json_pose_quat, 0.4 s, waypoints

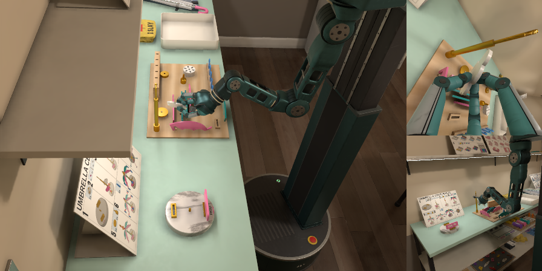R 522 -182 153, 62 -61 -49, -31 -77 56, 2, tips 0 -13 153, 6 4 151, -6 4 151. Base. Camera 881 903 1183, -27 -64 -72, -94 32 7
{"arm": {"position": [0.522, -0.182, 0.153], "rotation": [0.341, 0.862, -0.032, 0.374], "gripper": 0.002, "thumb": [0.000, -0.013, 0.153], "index": [0.006, 0.004, 0.151], "middle": [-0.006, 0.004, 0.151]}, "base": [0.000, 0.000, 0.000]}

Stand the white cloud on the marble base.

{"arm": {"position": [0.567, -0.126, 0.158], "rotation": [0.433, 0.736, 0.298, 0.427], "gripper": 0.000, "thumb": [0.000, 0.003, 0.144], "index": [-0.009, -0.005, 0.141], "middle": [0.009, -0.005, 0.140]}}
